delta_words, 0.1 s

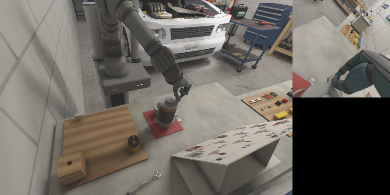R 158 382 436, 0 100 0, 97 0 26, 0, tips 12 30 104, 14 48 105, 6 38 52. Base. Camera 1379, 3 67 74, 100 -4 0

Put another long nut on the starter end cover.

R right 0 cw 32 open 1t502510497i501491497m500500500 B500500500
